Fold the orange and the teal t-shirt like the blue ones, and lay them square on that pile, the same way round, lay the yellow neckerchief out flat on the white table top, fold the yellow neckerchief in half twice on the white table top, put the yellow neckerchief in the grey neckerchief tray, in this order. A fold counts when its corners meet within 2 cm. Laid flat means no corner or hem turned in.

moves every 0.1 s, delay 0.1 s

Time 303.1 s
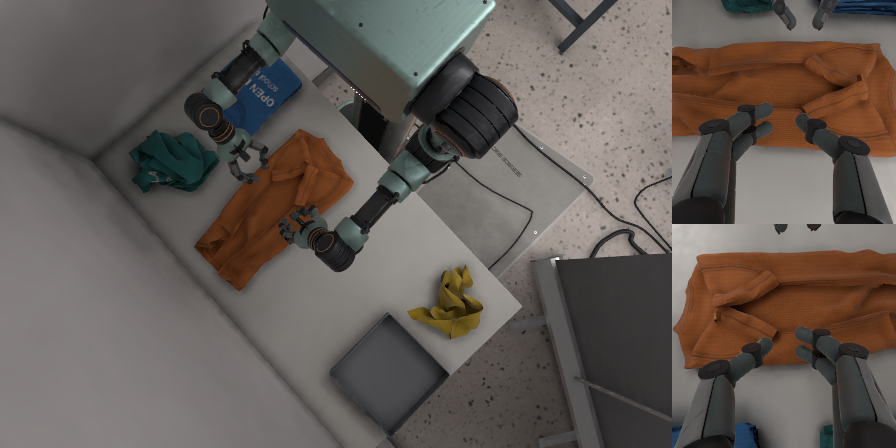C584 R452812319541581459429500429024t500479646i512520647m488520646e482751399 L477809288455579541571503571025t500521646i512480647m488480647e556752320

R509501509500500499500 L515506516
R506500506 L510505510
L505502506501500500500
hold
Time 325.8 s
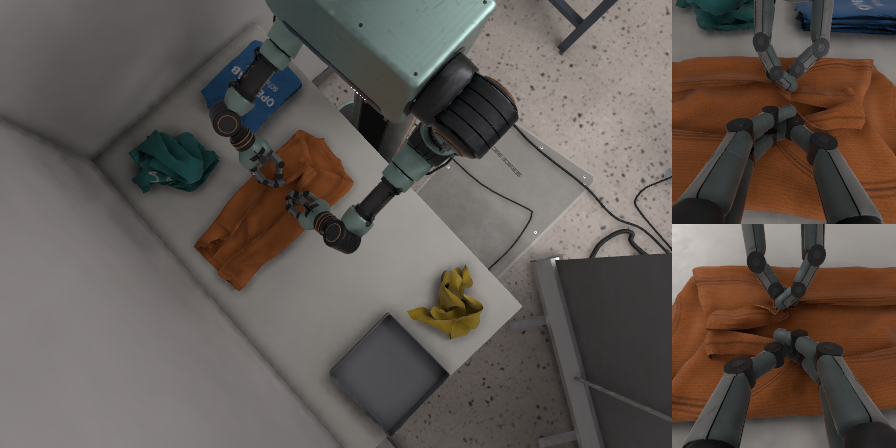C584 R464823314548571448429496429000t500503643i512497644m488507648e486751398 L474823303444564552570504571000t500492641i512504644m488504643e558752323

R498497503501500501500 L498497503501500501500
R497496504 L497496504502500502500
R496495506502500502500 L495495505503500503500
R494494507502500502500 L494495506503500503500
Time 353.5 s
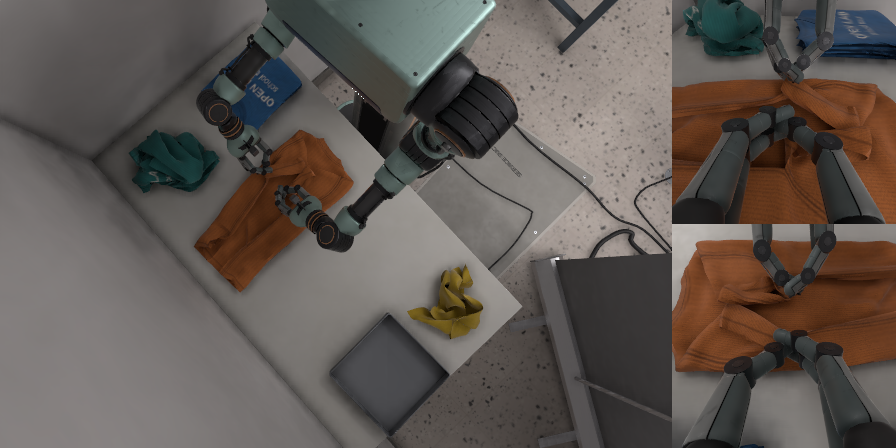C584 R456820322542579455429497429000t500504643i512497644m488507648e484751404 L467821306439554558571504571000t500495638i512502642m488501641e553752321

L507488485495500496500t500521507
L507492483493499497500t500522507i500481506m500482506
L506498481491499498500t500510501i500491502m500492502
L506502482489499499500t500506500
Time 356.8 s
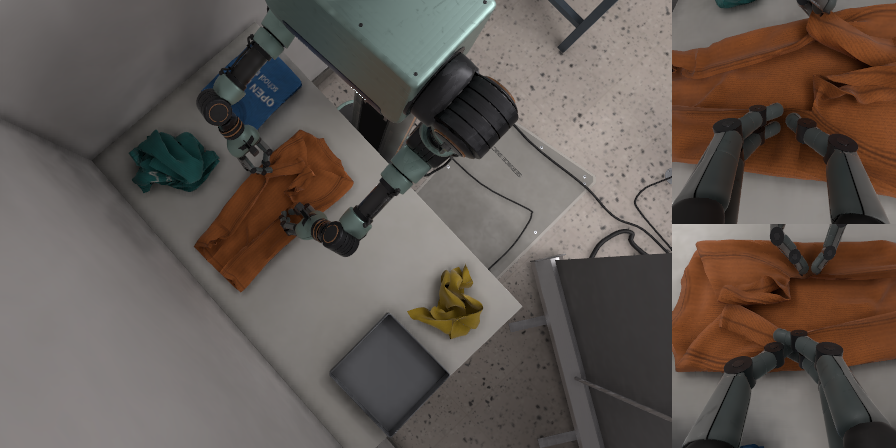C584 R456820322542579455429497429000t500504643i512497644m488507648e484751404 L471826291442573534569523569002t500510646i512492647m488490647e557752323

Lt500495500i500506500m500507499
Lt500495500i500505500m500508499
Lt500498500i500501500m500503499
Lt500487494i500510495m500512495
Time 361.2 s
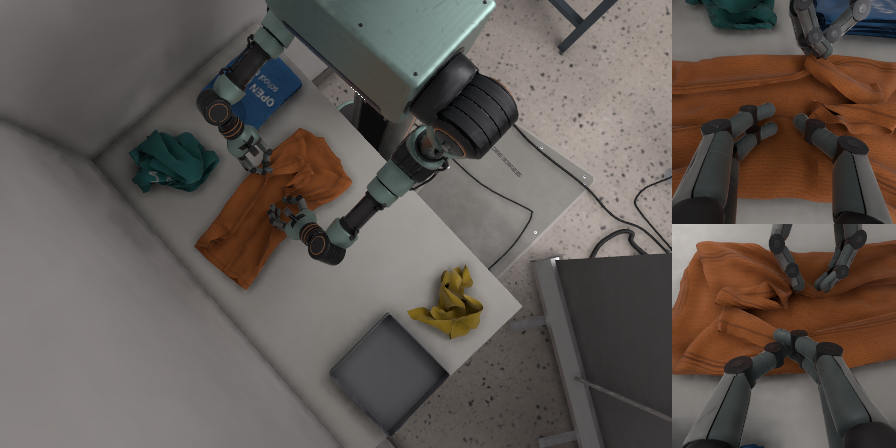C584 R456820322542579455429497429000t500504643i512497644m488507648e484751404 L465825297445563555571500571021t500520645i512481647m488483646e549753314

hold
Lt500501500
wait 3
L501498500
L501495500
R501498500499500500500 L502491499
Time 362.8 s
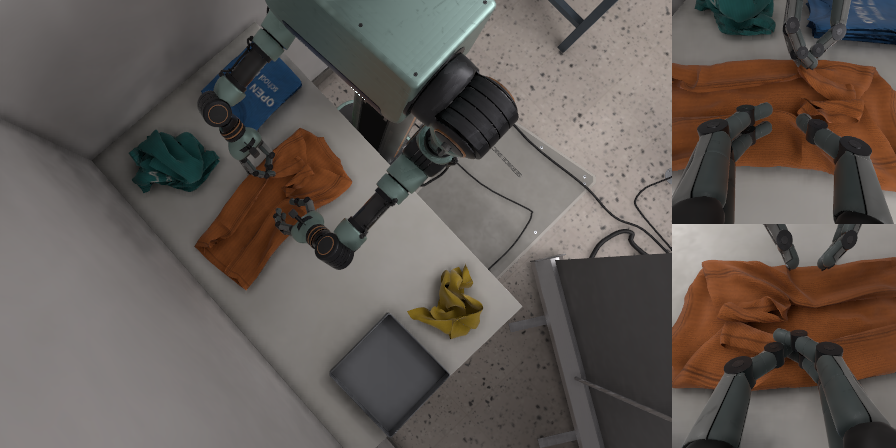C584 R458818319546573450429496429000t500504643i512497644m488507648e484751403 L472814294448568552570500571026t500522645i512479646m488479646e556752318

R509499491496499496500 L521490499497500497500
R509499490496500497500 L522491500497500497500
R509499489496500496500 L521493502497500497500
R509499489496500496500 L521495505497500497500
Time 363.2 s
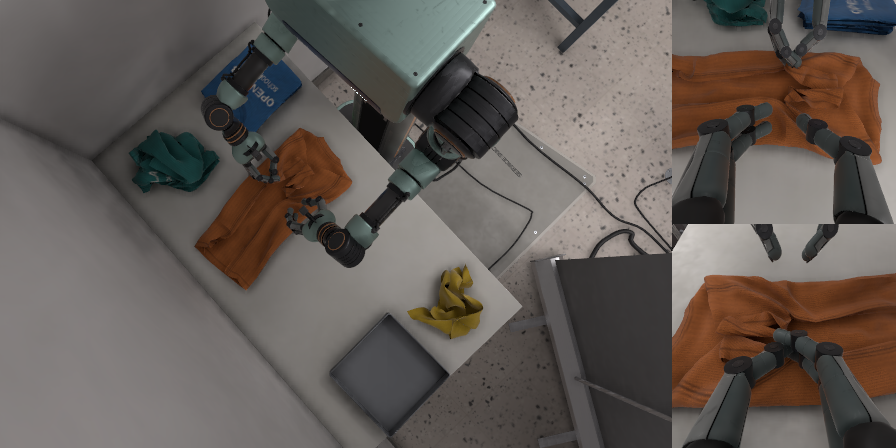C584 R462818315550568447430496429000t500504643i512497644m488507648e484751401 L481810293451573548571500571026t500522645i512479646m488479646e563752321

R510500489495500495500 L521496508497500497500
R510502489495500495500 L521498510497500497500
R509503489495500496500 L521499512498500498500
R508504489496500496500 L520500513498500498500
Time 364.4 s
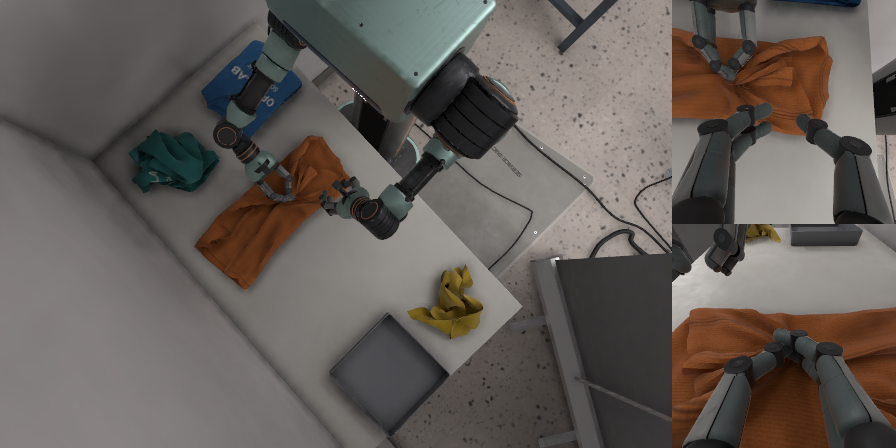C584 R471822303560550438430496429000t500504643i512497644m488507648e481752391 L502809305458581541570500571026t500522645i512479646m488479646e580744336

hold
L500499500
hold
hold
R499500502501500501500
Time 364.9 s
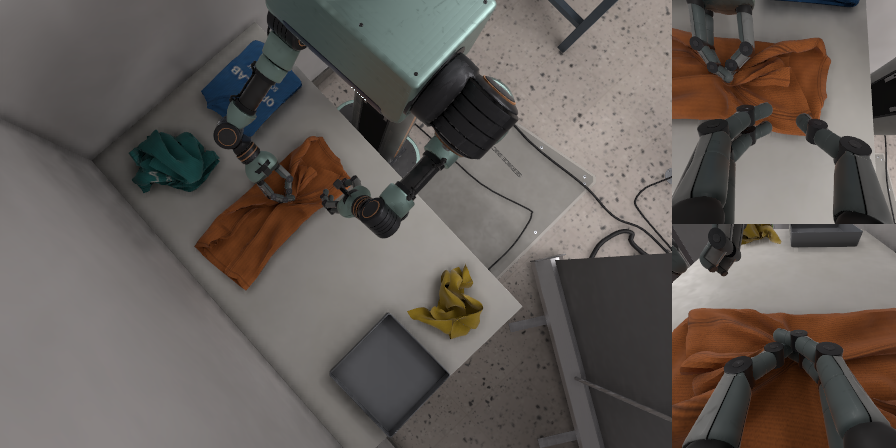C584 R471822303560550438430496429000t500504643i512497644m488507648e481752391 L503809305458581542570500571026t500522645i512479646m488479646e581743337

R497500504
R495501507502500502500
R494502508503501503500
R494502507503501503500
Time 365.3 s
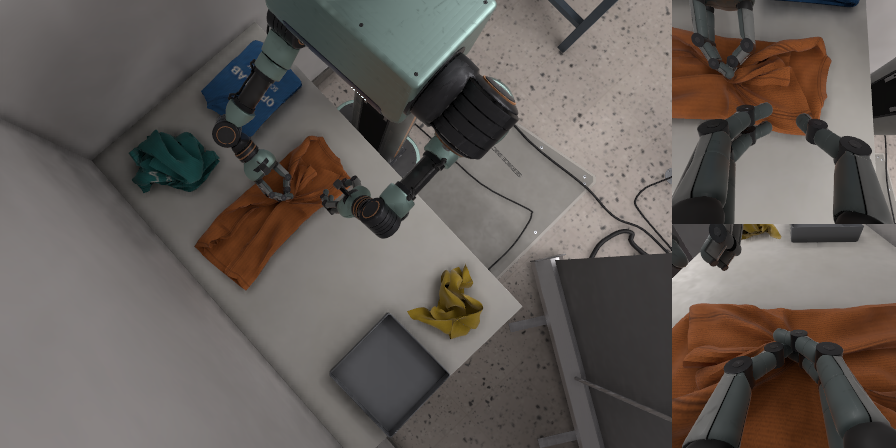C584 R470823305559553439430496429000t500504643i512497644m488507648e481752392 L503809305458581542570500571026t500522645i512479646m488479646e581743337

R496501505502500502500
R498501503
hold
hold
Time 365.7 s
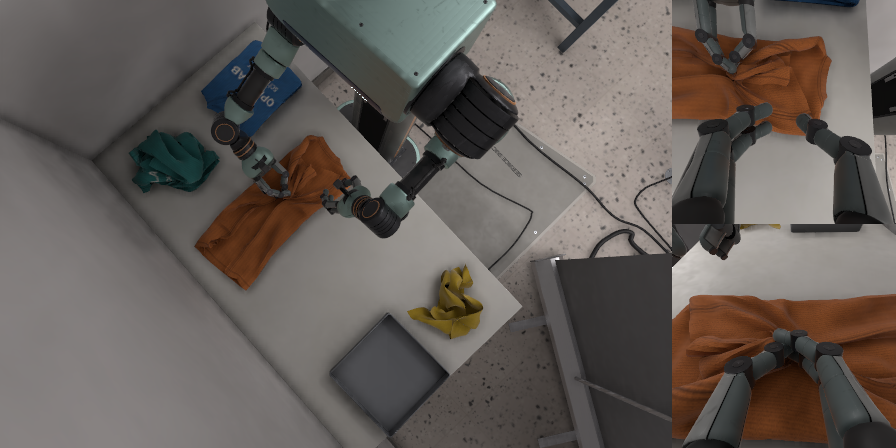C584 R468824307558555440430496429000t500504643i512497644m488507648e481752393 L503809305458581542570500571026t500522645i512479646m488479646e581743337

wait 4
Ri500484490m500474485
Rt500511491i500493495m500483490
Rt500491500i500510501m500500496
Rt500482502i500520502m500512498
Rt500475504i500518503m500515499
Rt500471505i500520504m500516500
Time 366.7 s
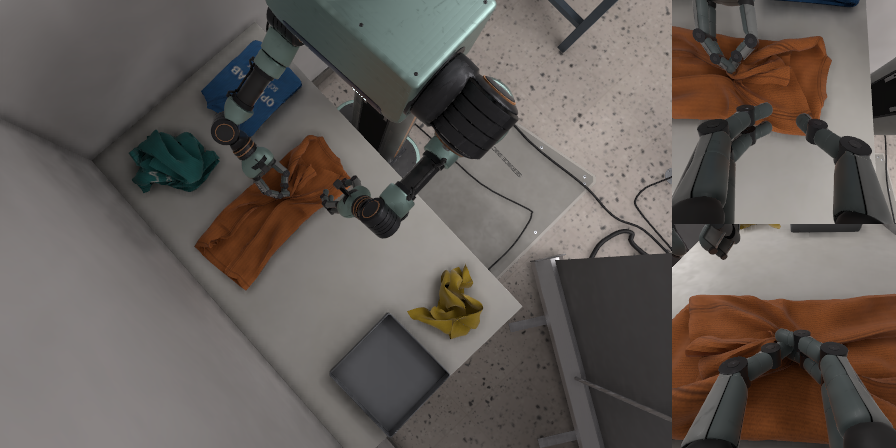C584 R468824307558555440430496429000t500500641i512500642m488509646e481752393 L503809305458581542570500571026t500522645i512479646m488479646e581743337

Rt500480503i500516503m500509500
Rt500494500i500508501m500503500
Rt500502500m500499500
Rt500504500i500497500
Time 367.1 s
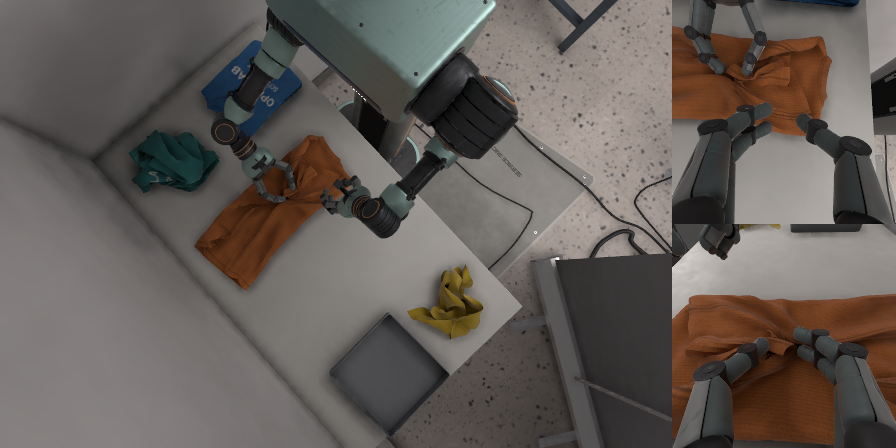C584 R468824307558555440430496429029t500475645i512519646m488523646e481752393 L503809305458581542570500571026t500522645i512479646m488479646e581743337

Rt500509497i500492498m500494498
Rt500514495i500487496m500489497
Rt500510497i500491498m500492498
Rt500503500i500496500m500497500
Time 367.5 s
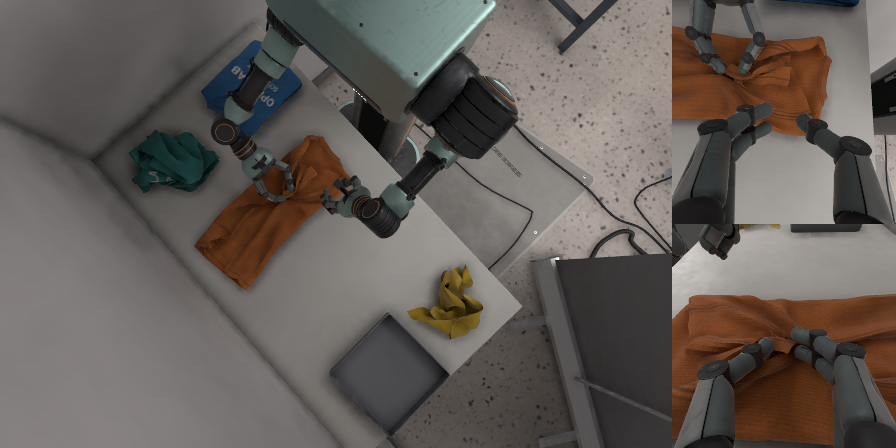C584 R468824307558555440430496429015t500483643i512514645m488518645e481752393 L503809305458581542570500571026t500522645i512479646m488479646e581743337

R500499501t500498502
R500497501t500497502m500501501
R500494502t500497502i500501501m500501501
R499490502
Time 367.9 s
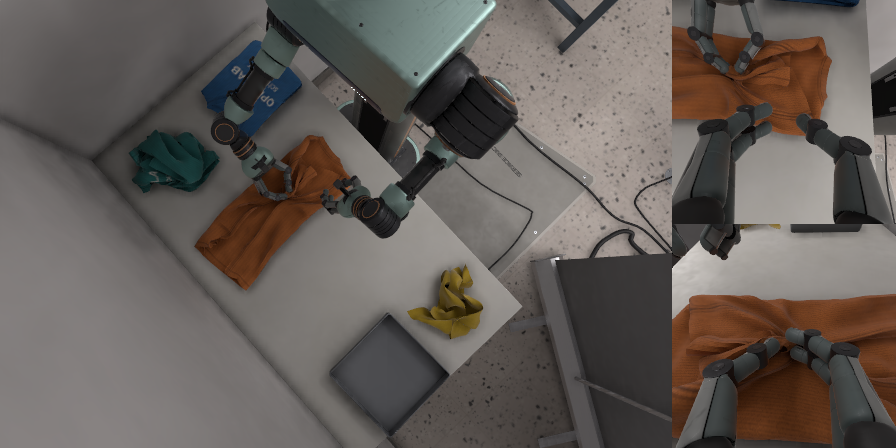C584 R468823307558555440430496429009t500486643i512510645m488514645e481752393 L503809305458581542570500571026t500522645i512479646m488479646e581743337

R497486504501500501500t500498501i500501501m500501501
R495481507502500502500t500495501i500509501m500504501
R493478511503500503500t500493501i500510501m500506501
R493478515506500504500
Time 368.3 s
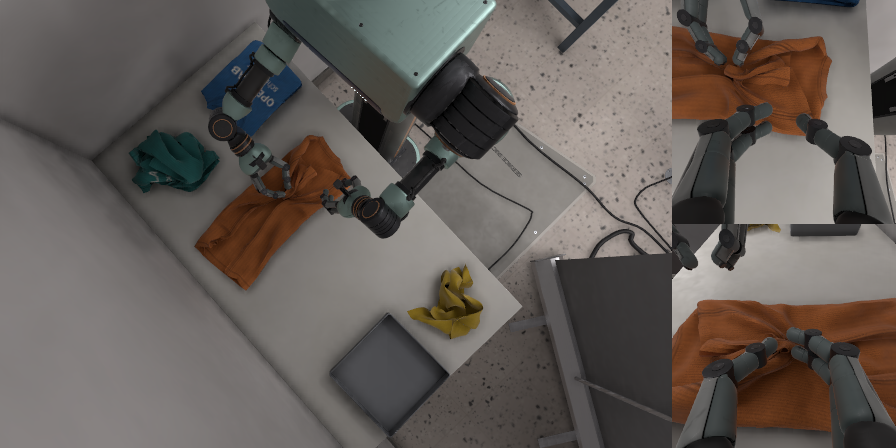C584 R467818308557557441430496429013t500484645i512512646m488516646e483752396 L503809305458581542570500571026t500522645i512479646m488479646e581743337

R494480518508500506500
R495483520509500507500t500499500
R496486522509500507500
R497488524508500506500
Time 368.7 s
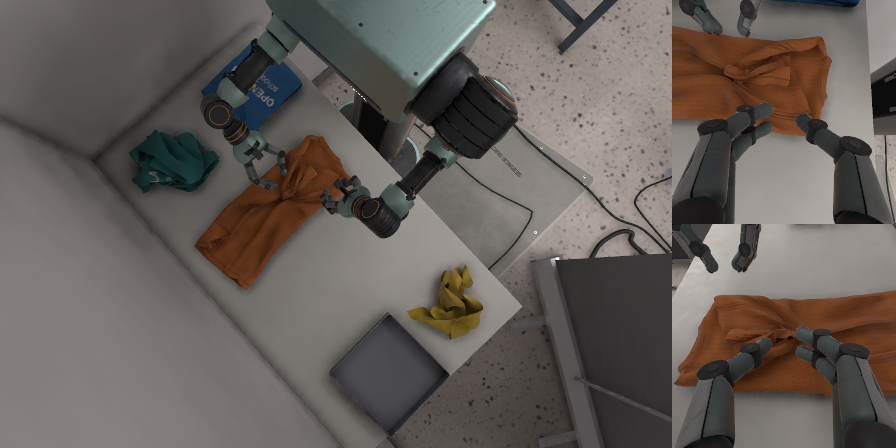C584 R464810315551567447430498429026t500478646i512520647m488521647e487750402 L503809305458581542570500571026t500522645i512479646m488479646e581743337

R497490524507500505500
R498493521506500505500
R498495517504500504500
R499497512503500502500
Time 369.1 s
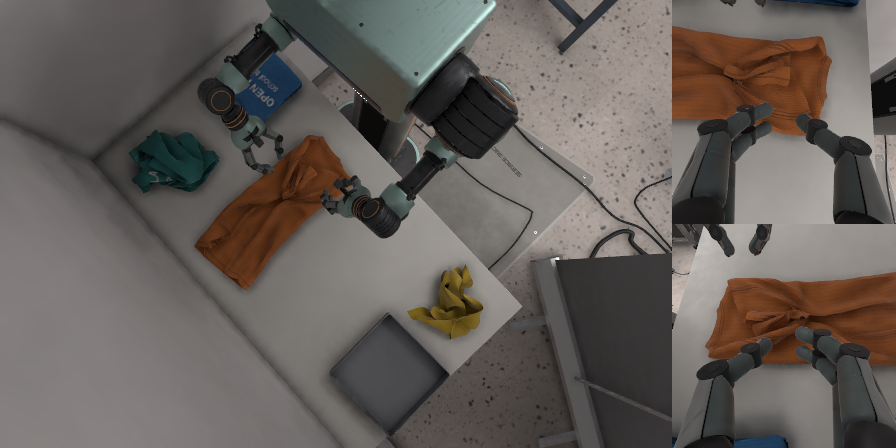C584 R462806325545576454430499429026t500478645i512521647m488521647e490748408 L503809305458581542570500571026t500522645i512479646m488479646e581743337

R499498507502500501500
R500499503
hold
hold
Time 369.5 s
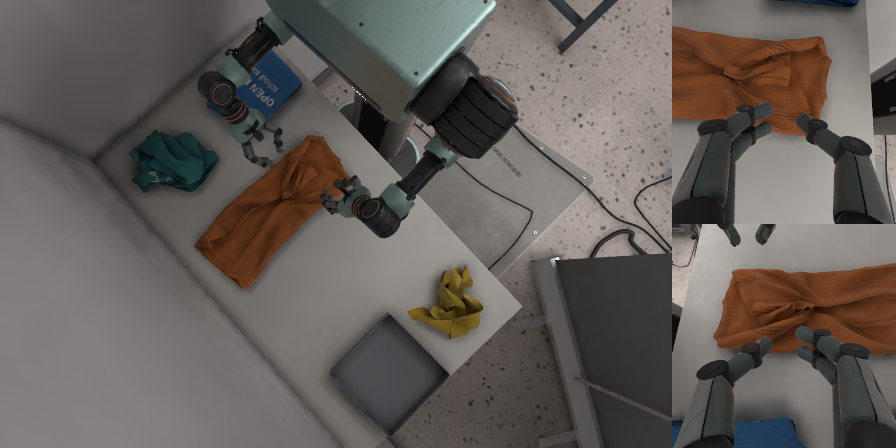C584 R462805329544579457429500429026t500478645i512521647m488521647e491747410 L503809305458581542570500571026t500522645i512479646m488479646e581743337

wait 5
L500500502
L500501504499499501500
L500503508499498503500
L500505511499496505500
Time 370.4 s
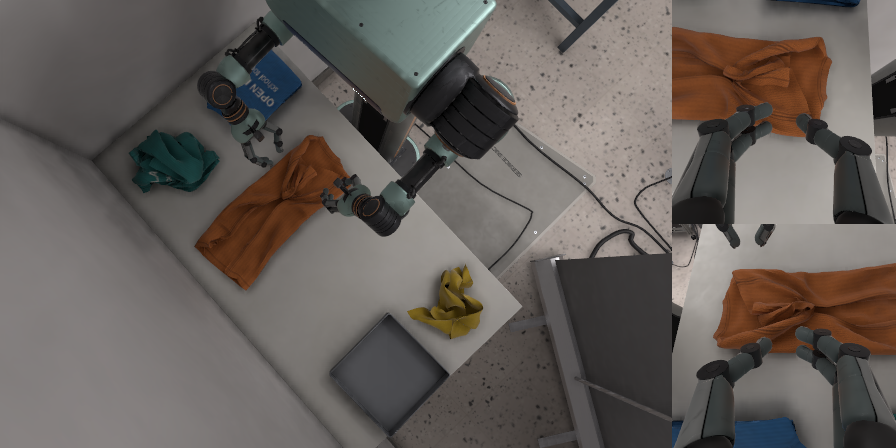C584 R462805328544579457430500429026t500478645i512521647m488521647e491747410 L503809306457581541570501572026t500522645i512479646m488479646e581743338

L500508516499494508500
L500510518499493510500
L501512519498492511500
L500513518498491511500
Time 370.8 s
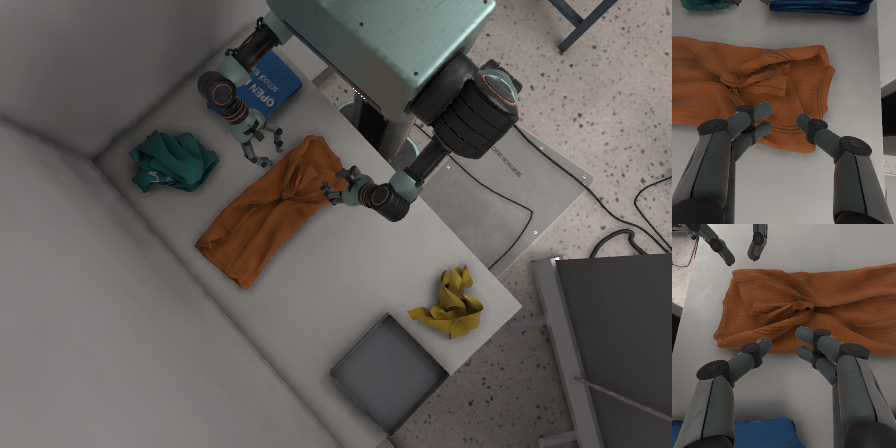C584 R462805329544579456430500429026t500478645i512521647m488521647e491747410 L502813312445575536563510577026t500522645i512479646m488479646e584738344

L499514517498491512500
L499515513498491512500
L499516510498492510500
L498517508499494508500
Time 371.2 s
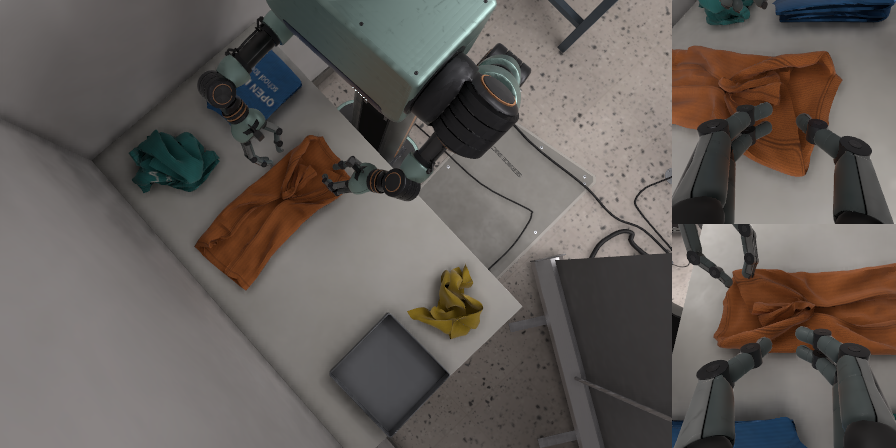C584 R462805329544579456429500429026t500478645i512521647m488521647e491747410 L502819319429566525550522584026t500522645i512479646m488479646e586733350

L497515505499497504500
L497513503
L498509501
L499506500
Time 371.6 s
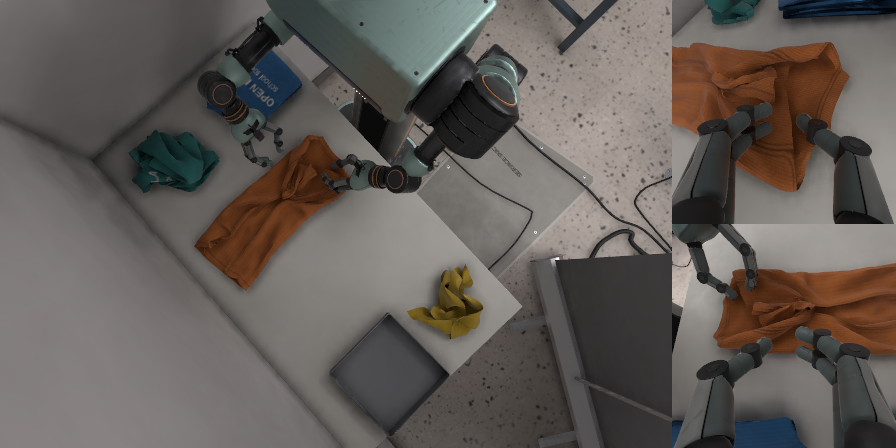C584 R462805329544579456429500429026t500478645i512521647m488521647e491747410 L500825321425562522546525585026t500522645i512479646m488479646e585734350

hold
hold
hold
Lt500495500i500505500m500505500
hold
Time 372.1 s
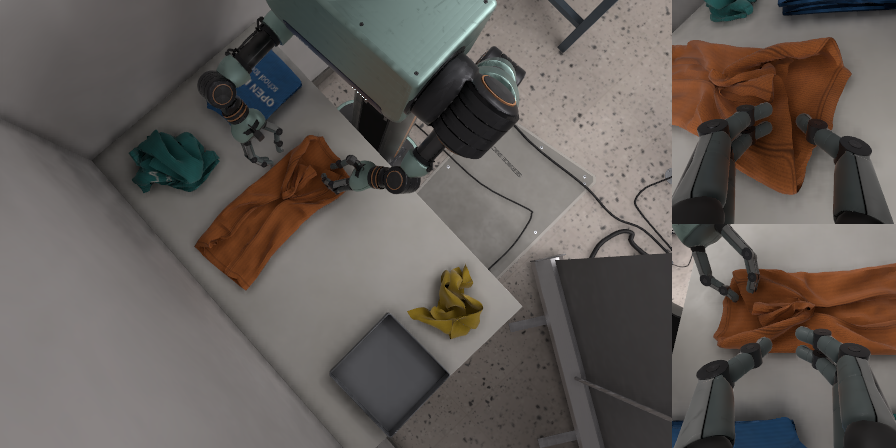C584 R462805329544579456429500429026t500478645i512521647m488521647e491747410 L500826320425562522546525585026t500522645i512479646m488479646e584735350

Lt500495500
Lt500495500i500505500m500505500
Lt500495500i500505500m500505500
Lt500495500i500505500m500505500
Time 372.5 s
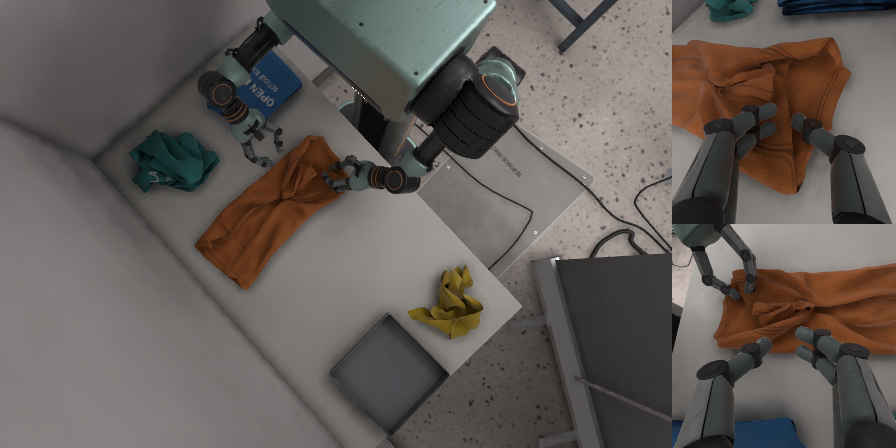C584 R462805329544579456429500429026t500478645i512521647m488521647e491747410 L500826320425562522546525585014t500516645i512485647m488485647e584735350

Lt500495500i500505500m500505500
Lt500495500i500505500m500505500
Lt500495500i500505500m500505500
Lt500495500i500505500m500505500
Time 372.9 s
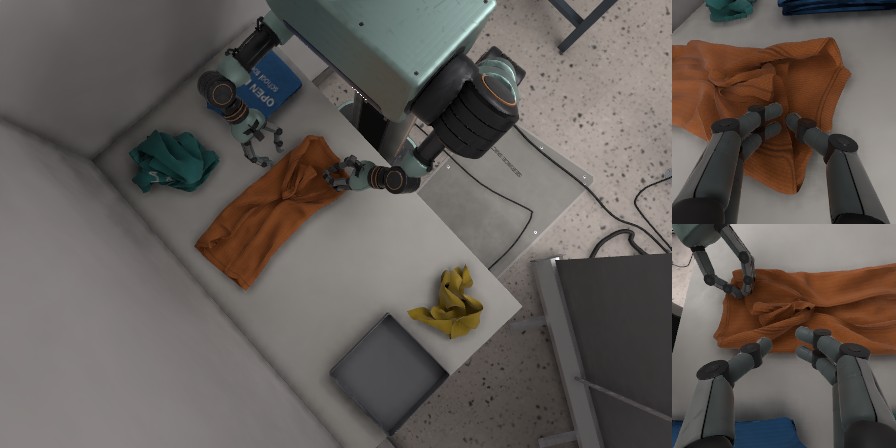C584 R462805329544579456429500429026t500478645i512521647m488521647e491747410 L500826320425562522546525585002t500510645i512491647m488490647e584735350

Lt500495500i500505500m500505500
Lt500495500i500505500m500505500
Lt500495500i500505500m500506500
Lt500498499i500501499m500503499
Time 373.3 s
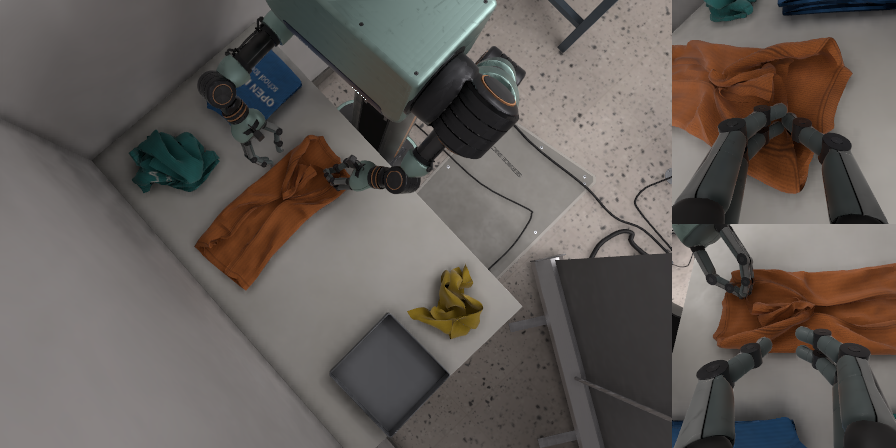C584 R462805329544579456429500429026t500478645i512521647m488521647e491747410 L500826320425562522546525585000t500506646i512496647m488494648e584735350

Lt500487493i500510495m500512494
Lt500476486i500519490m500520489
Lt500470480i500524487m500526485
Lm500525486
Lt500473482
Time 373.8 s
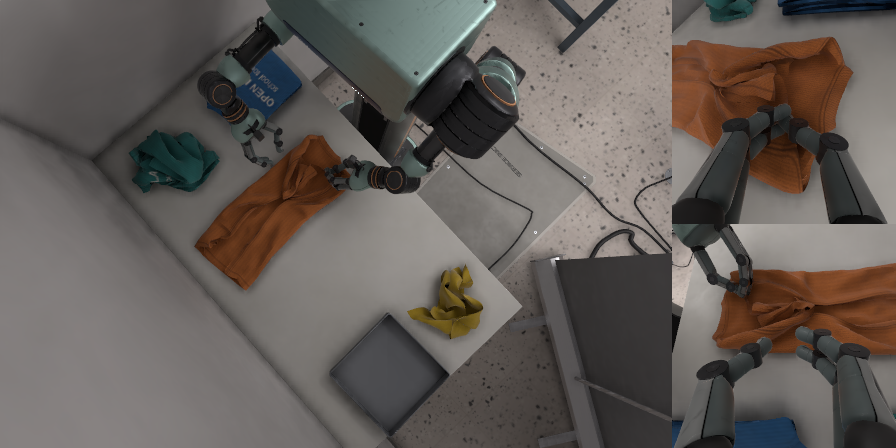C584 R462805329544579456429500429026t500478645i512521647m488521647e491747410 L500826320425562522546525585000t500498643i512501645m488502644e584735350

L499500499t500481487i500518490m500512493
hold
Lm500512493
L500499499t500482487i500517490m500514492
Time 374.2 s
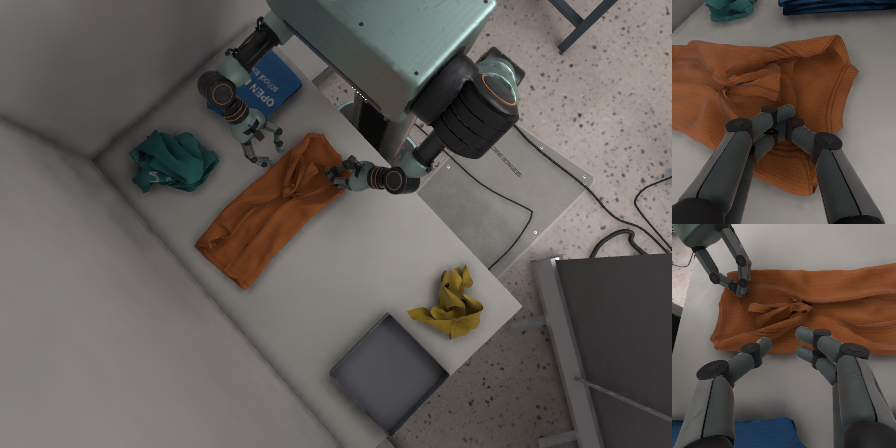C584 R462805329544579456429500429026t500478645i512521647m488521647e491747410 L500826320425562522546525585000t500494641i512503644m488506642e584735349

hold
hold
Lt500483488i500517490
hold
Li500517490m500515491
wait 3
L499500500t500483487
L499500499
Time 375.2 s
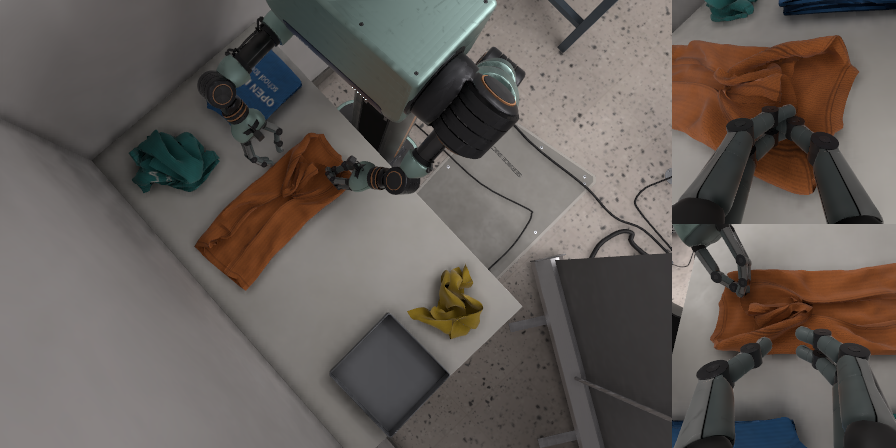C584 R462805329544579456429500429026t500478645i512521647m488521647e491747410 L500826320425562522546525585000t500493641i512504644m488506643e584735349

Lt500483487
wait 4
Lt500483488
hold
hold
L499498501501500501500
L497496502501500502500
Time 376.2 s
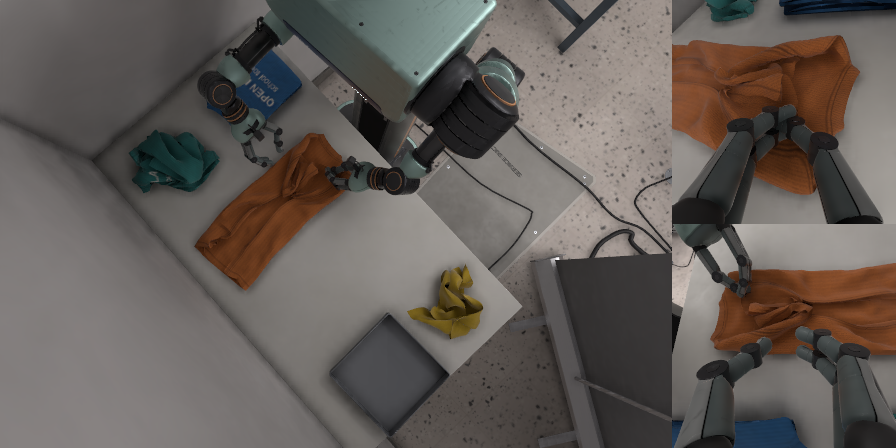C584 R462805329544579456429500429026t500478645i512521647m488521647e491747410 L500826320425562522546525585000t500493641i512505644m488506643e584735349

L496494503502500504500
L494493505503500505500t500483487
L493495506503500505500
L492498507503500505500t500483487
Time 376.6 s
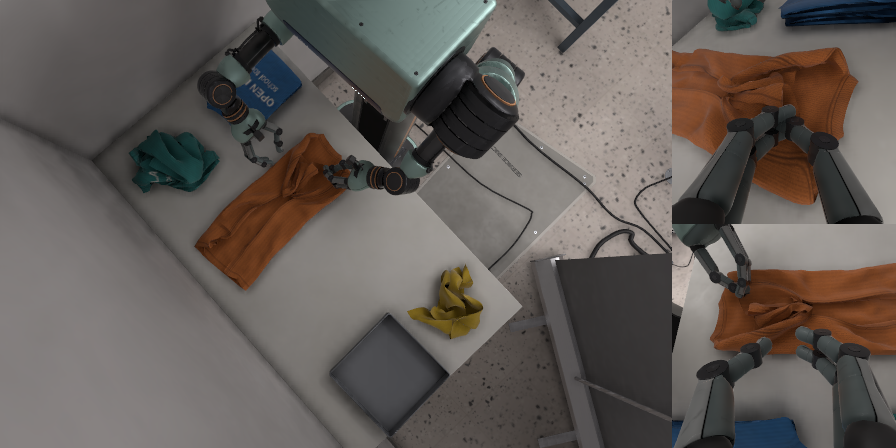C584 R462805329544579456429500429026t500478645i512521647m488521647e491747410 L498824321422558523544525586000t500492641i512504644m488506643e584735349

L492501508502500505500
L494502507502500504500t500513504i500492502m500490503
L496502505i500491502
L498502502501500501500t500512504i500491503
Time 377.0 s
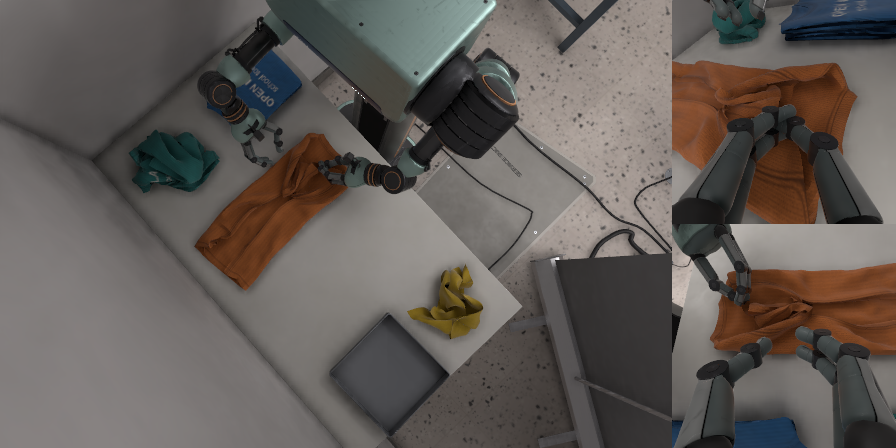C584 R462805329544579456429500429026t500478645i512521647m488521647e491747410 L495823324418552525543525587000t500494641i512504644m488505644e581736349

Lt500502500i500499500m500499500
L500500500t500508503i500495502m500494502
Lt500512504i500492503m500491503
hold
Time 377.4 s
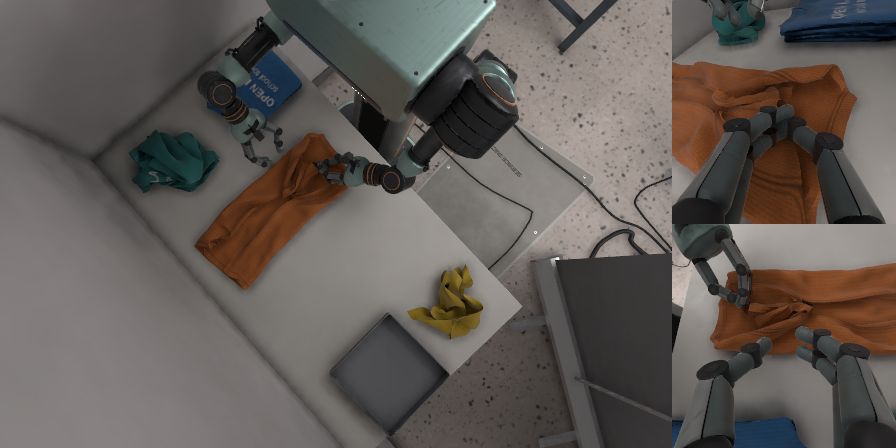C584 R462805329544579456429500429026t500478645i512521647m488521647e491747410 L494824325418551525542525587000t500495641i512503644m488503643e581737349

hold
Lt500494498i500504500m500503500
Lt500485492i500511495m500511495
Lt500480487i500516492m500515492
Lt500481487i500516491
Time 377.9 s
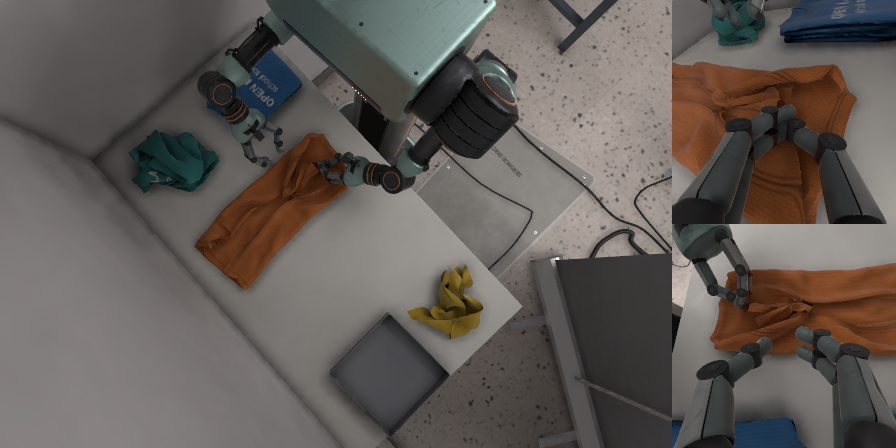C584 R462805329544579456429500429026t500478645i512521647m488521647e491747410 L494824325418551525542525587000t500495641i512505643m488505643e581737349

Lm500514492
hold
Lt500483488
Lt500484489
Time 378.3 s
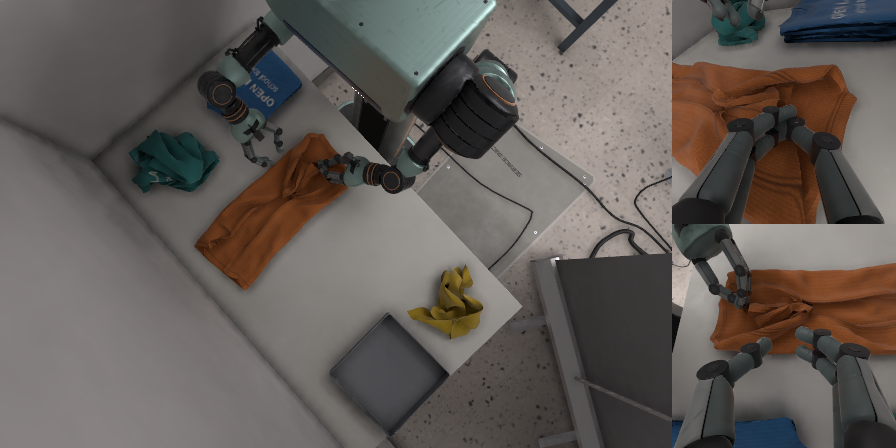C584 R462805329544579456429500429026t500478645i512521647m488521647e491747410 L494824325418551525542525587000t500493641i512505644m488506643e581737349

Lt500483489i500516490m500515491
hold
R500500499t500499500i500501500m500501500 Lt500484489
R499500498 L501497498500501500500t500491493i500508495m500506495
R497500497 L502495496499502499500t500511502i500490501m500489501
R495500494501500501500i500501500 L503490492498504497500t500525504i500478502m500475503
R492500491501500502500 L503485488498507495500t500527505
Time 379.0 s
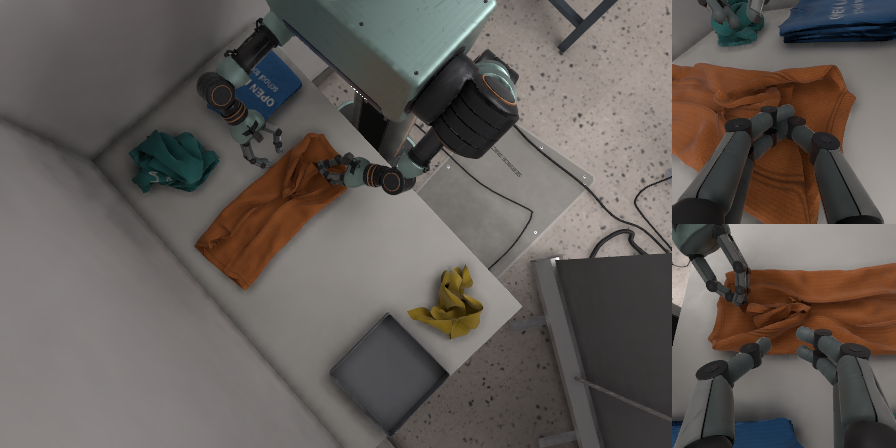C584 R461806328544579457430500429027t500477645i512521647m488522647e490748410 L495823324419552527544525586000t500494640i512502644m488503643e581737349

R489500486501500502500 L503480482497510494500t500526507m500477504
R486501484501499502500 L502477477497511492500i500478505m500479505
R484501482501499503500 L500477476496512492500t500514502m500489502
R484501482502499503500 L497480476496512491500
